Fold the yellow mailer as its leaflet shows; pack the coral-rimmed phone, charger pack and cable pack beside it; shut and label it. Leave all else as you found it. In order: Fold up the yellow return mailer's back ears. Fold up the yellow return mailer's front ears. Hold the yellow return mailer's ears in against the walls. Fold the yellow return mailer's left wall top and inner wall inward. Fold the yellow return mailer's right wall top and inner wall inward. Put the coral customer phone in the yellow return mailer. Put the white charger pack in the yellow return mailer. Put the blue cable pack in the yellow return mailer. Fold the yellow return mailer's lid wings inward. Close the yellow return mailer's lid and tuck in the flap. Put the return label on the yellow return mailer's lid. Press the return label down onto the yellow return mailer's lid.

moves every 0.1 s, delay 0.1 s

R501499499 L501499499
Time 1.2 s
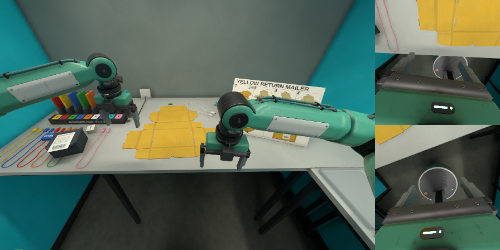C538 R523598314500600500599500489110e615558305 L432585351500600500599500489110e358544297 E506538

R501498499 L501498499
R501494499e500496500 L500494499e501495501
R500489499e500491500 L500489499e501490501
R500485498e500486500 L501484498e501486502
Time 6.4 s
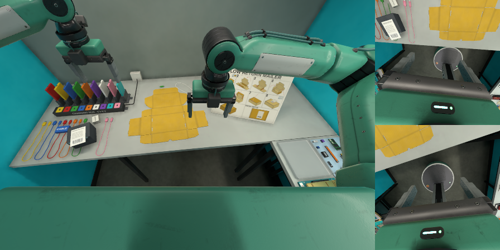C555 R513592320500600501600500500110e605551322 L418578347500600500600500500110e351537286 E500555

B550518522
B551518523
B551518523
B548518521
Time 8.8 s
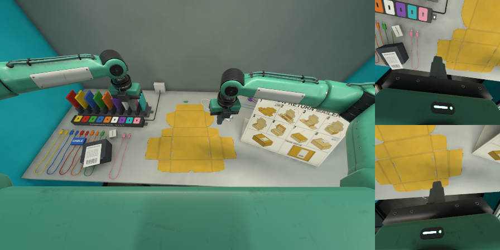C556 R533628338500600500600500506000e622570309 L435621350499600500600501495000e360552299 E500555

R522538519501498500500e503508495 L518546503e518520517
R522538518e505513493 L518546502501502500500e521520516
R522538519500498501500e503517493 L518546503501502500500e521522516
R521539518500498501500 L517545504e521524515
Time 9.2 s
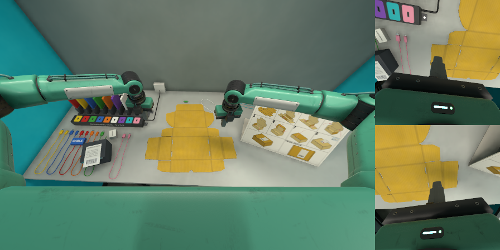C556 R543645347501600500600500509000e625575305 L443642352500600500600500492000e367561306 E500555

R518538518 L515544505500501500500e522525514
R512538516 L511543507e520525511
R505537514 L505540509e517522508
R502531511501499499500 L501533509
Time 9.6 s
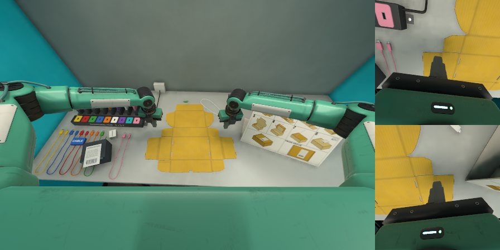C556 R550662355499600499599501510000e624582303 L449662355500600499600500491000e376571312 E500555

R500523508 L500525507
R499512503 L500512504
R499503500
hold
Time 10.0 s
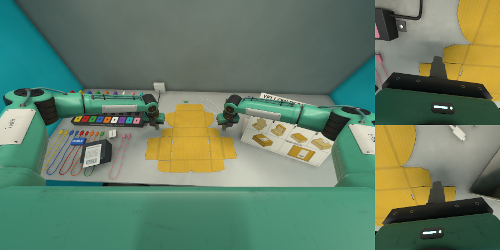C556 R551673359500600500599500511000e620587304 L449673358500600499600500490000e380577313 E500555

hold
hold
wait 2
R500498499 L500498498
hold
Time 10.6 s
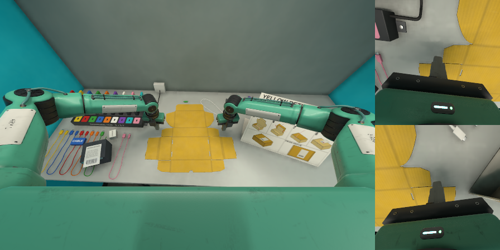C556 R551673359500600500599500511000e620587304 L449673358500600500600500491000e380577313 E500555

hold
hold
R499510500 L500510499
R498520502500500501500 L500521498501501500500
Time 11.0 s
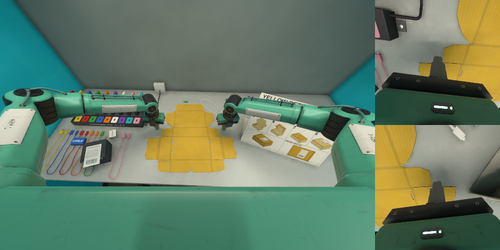C556 R551673359500600500599500511000e620587304 L449673358500600500600500491000e380577313 E500555

R497522502 L500524498
R498517502 L501519499
R499513500 L500513498
R500508499 L500508498
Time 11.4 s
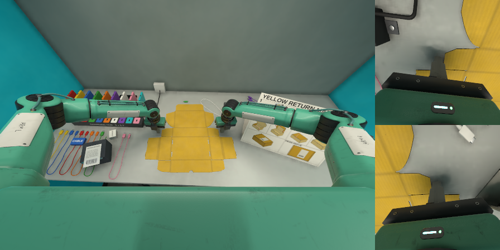C556 R550682360499600500599501511000e617592305 L449683358500600500599500490000e382583313 E500555

hold
R500502499
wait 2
R498501499 L502501499
R496500499 L504501499e504499503
